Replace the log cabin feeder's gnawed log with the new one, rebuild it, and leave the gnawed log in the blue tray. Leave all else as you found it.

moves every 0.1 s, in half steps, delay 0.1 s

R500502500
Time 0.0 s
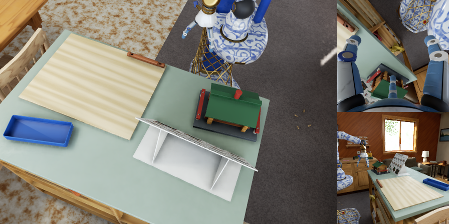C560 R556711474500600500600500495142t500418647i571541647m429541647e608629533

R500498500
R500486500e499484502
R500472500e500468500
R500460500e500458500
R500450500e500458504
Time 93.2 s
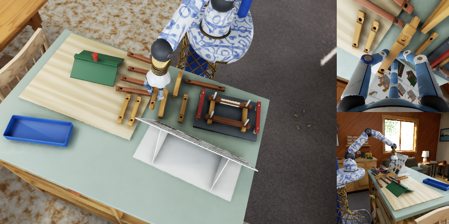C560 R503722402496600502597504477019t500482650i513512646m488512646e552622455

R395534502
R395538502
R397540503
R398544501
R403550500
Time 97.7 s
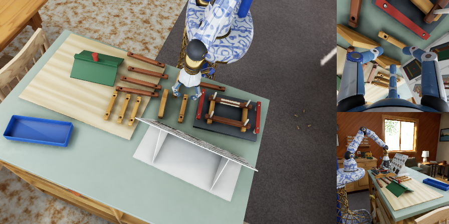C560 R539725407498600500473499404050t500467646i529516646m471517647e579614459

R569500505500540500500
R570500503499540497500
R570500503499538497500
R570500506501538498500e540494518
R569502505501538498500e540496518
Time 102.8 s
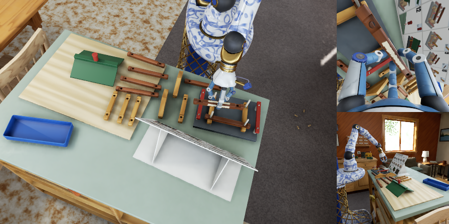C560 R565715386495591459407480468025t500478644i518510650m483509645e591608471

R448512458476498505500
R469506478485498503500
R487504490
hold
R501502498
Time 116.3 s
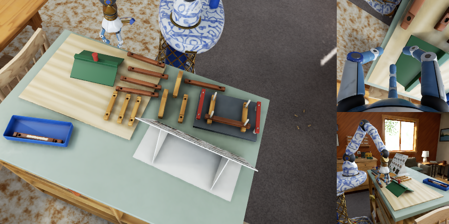C560 R458733483501600505462505408050t500467646i529517647m472516646e510612490

B520553500
B518548500
B516541499
B513534499
B510525500
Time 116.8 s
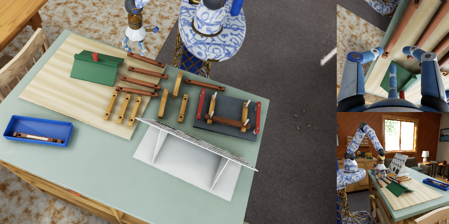C560 R484733472501600505461505408050t500467646i529517647m472516646e537612478

B506517500
B503508500
hold
hold
hold
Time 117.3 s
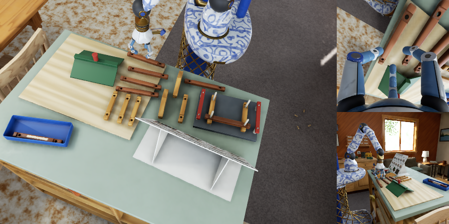C560 R489733469501600505461505408050t500467646i529517647m472516646e544612475

hold
hold
R504526500
R512548500500498500500
R512560500
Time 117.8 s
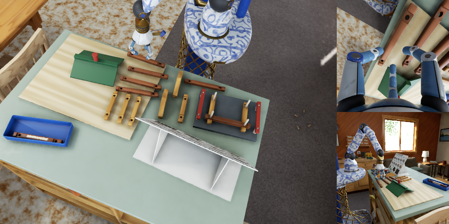C560 R490736469501600505462505408050t500467646i529517647m472516646e543612474

R511560502501498498500
R507546504
R505530507
R503516506
hold
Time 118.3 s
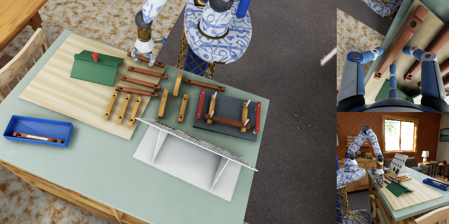C560 R492748470502600505463506407050t500467646i529517647m472516646e536618471

hold
hold
Rt500509503i494497500m505497501
Rt500508503m505497500
Rt500509503m505497500
Rt500513499
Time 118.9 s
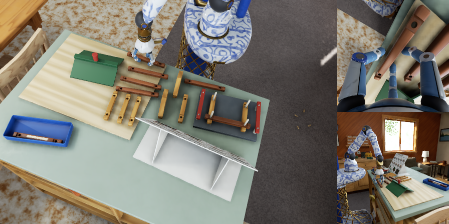C560 R492748471502600505463506407041t500473649i525515647m475515647e536618471

Rt500515498
Rt500515496
Rt500518494i499497499
Rt500520492i499494498m501495499
Rt500521490i498490497m501492498
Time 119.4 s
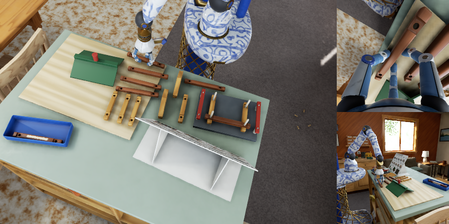C560 R492748471502600505463506407032t500486649i523517647m477517647e536618471

Rt500523487i498485496m502487497
Rt500525484i496483496m503484497
Ri494482496m505483497
R502500501
R503482499
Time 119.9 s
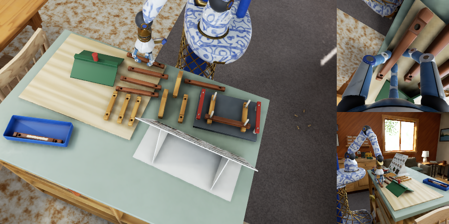C560 R492748471502600505463506407031t500488648i523518647m477518647e536618471

R510464494
R537456475497498501500
R566456457497496501500
R584462447
R589470445498496499500
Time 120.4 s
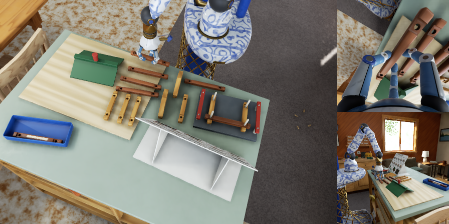C560 R500739465501600504464504407031t500488648i523518647m477518647e547611474

R590476443498496499500
R593478443498496499500
R593480443498496499500
R591482442498496499500
R591482442498496499500
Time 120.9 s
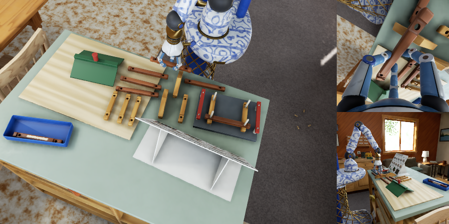C560 R524731450500600502467502406031t500488648i523518647m477518647e564605479

R593484443498496499500
R594486441497496498500
R594486441497496498500
R594486441497496498500
R592488440
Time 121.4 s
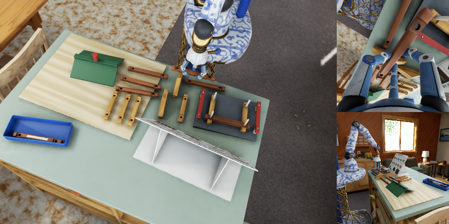C560 R549727434500600501471501404031t500488648i523518647m477518647e573603481

R592490440498496499500
R595492439498496499500
R595494439496496500500
R592496440496496500500
R586504446497496498500
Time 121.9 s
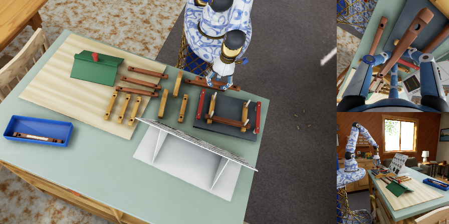C560 R574723418499600499474499404031t500488648i523518647m477518647e581604477

R575512453e537518468
R545520470498498499500
R516522488
R499516497
hold
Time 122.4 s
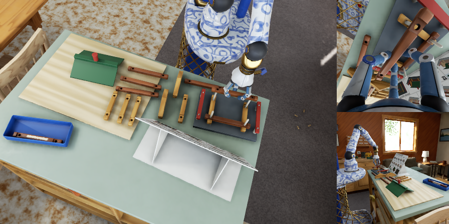C560 R590726408499600498476498403031t500488648i523518647m477518648e588608469

R500502500
hold
hold
R499510502
R501518503497500501500
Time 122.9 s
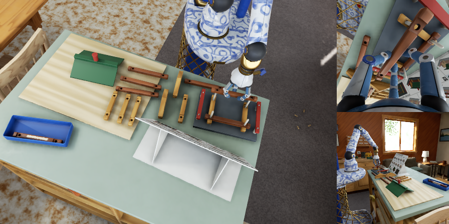C560 R589727408499600497476497403031t500488648i523518647m477518648e588608469

R501522503
R500528500
R500542500
R501554498
R501550498
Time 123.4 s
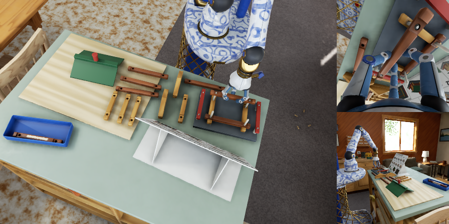C560 R589734408499600496476496403031t500488648i523518647m477518648e589611465

R498540499
R497526501
R500516500
R501508498
R502504497
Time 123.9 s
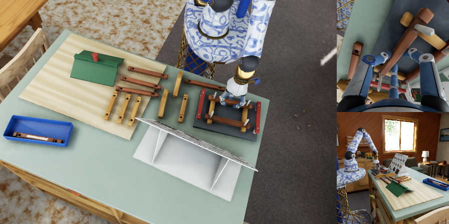C560 R589743408499600496476496403031t500488648i523518647m477518647e591615459

R503504495
R504504493
R502506497
R501510498
hold
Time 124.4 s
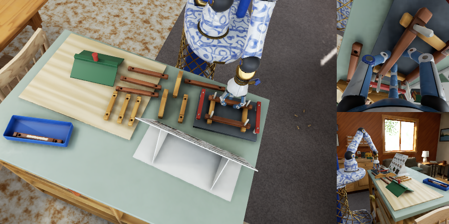C560 R590743408498600496476496403031t500487648i523517647m477517647e591615458

hold
R500504500i500493499m500493499
R499502502i500489498m500490498
R495502504i500485497m500486496
R495502504t500519490i497484496m502484496
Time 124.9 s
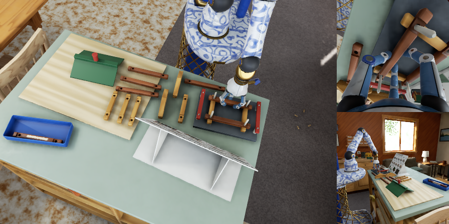C560 R590743408498600496476496403032t500489647i524519647m477519647e591615458

R499502502t500516492i494482495m505483495
R502502497t500513493i492481494m507482495
R504504493
R505504491
R504504493
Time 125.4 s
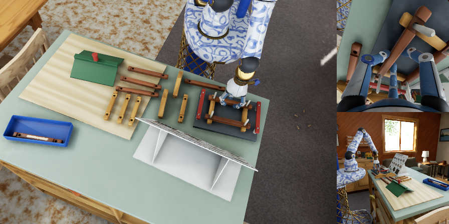C560 R590744408499600496476496403030t500484649i523514646m477514646e591615458

R502504497
R503506499
R502506501
R502506501
hold
hold
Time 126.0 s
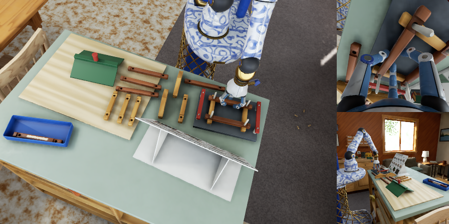C560 R590744407499600496476496403030t500483649i522513646m477513646e591616457

R501506498t500509496i500500501m500500501
R500506496t500499500i499500500m501500500
R501506494i501500500m499500500
R501504494t500498500i502499499m499499499
R500502496t500499500i503500500m497500500
R498498496t500498499i503501500m497501500
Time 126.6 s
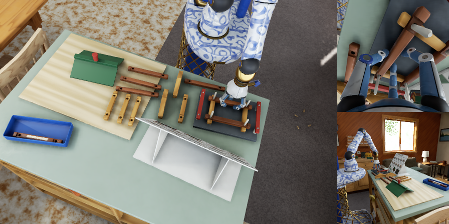C560 R590744407499600496476496403034t500480650i523515646m476515646e591616457

R498480496t500490498i508504500m492504500
R498460496t500483496i510505500m490506500
R489434498502494501500i507504500m493504500
R475420499502486501500t500495499i503501501m498501501
R441436498501476503500t500502500i499499500m501499500
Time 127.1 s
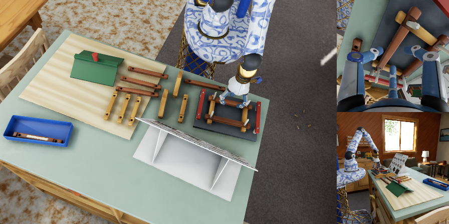C560 R589735406499600496478496403058t500464646i532519646m467519646e589612462

R407464497502468504500i497498500m503498500
R390484495503464502500i496498500m504498500
R386494494503462502500t500501500m504498500
R387500495502462504500
R387504495501464503500
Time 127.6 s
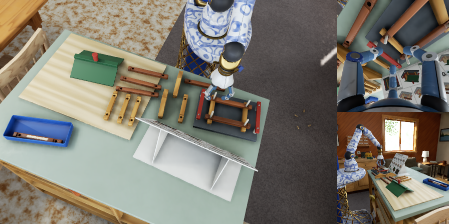C560 R565725405498600498507498400052t500466646i530517646m470517647e578609466

R387508495501464503500
R386510497502462504500
R387510495502462504500
R389512496501462503500
R389514496501462503500
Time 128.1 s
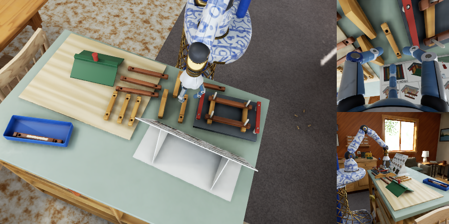C560 R535726404497600499541500409051t500467646i529517647m471517647e564612462

R389516496501464503500
R387516495501464503500
R389518496501462503500
R389518496501462503500
R390520495502464504500
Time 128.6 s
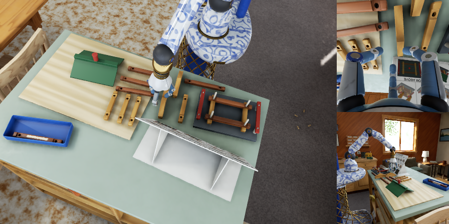C560 R505730403497600499570502428051t500467646i529517647m471517647e547621457

R390520495502464504500
R390522495501462503500
R389524496501462503500
R392528496501464503500
R402532494501466503500
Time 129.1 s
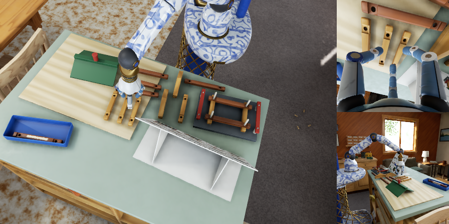C560 R475735402496600501590504457050t500467646i529517647m471517647e528636454

R415534495501470503500
R449532496501482503500
R483528497
R499518497499498502500
hold
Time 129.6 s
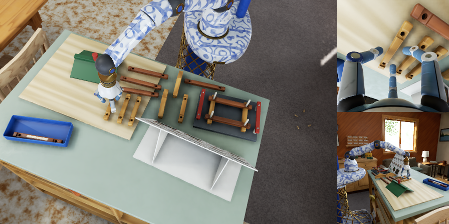C560 R458743402496600502597505477050t500467646i529517647m471517647e517654453

hold
hold
hold
hold
R503512502
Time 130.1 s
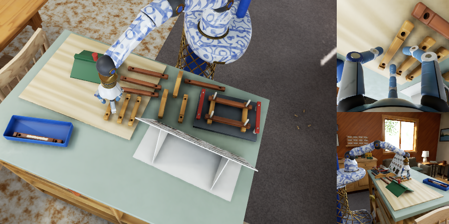C560 R458744402495600501597505477050t500467646i529517647m471517647e517654453

R505522503
R499524502
R495520501
R495512501
hold
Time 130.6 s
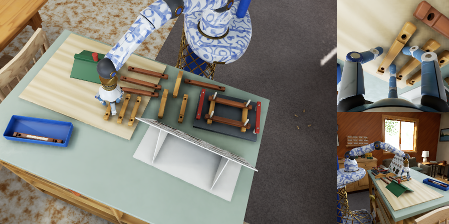C560 R457748402495600501597505477050t500467646i529517647m471517647e516656453

R500502500
hold
Rt500509500i494496500m506497500
Rt500508503
Rt500508503i495497500
Rt500509502
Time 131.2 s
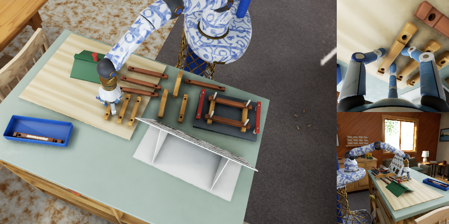C560 R457748402495600501597505477039t500474648i524514647m476514647e516656453

Rt500513499
Rt500515497
Rt500516496m500499500
Rt500517495i499497500m500496500
Rt500519493i499494499m500493499
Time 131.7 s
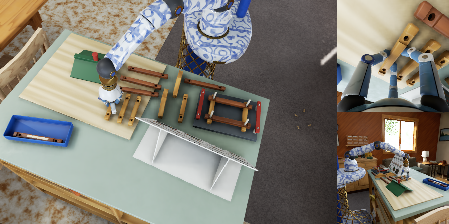C560 R457748402495600501597505477032t500485649i523517647m477517647e516656453

Rt500522489i499490498m500489498
Rt500525485i499485497m501485497
Rt500525484i497484496m502484496
hold
R500500500
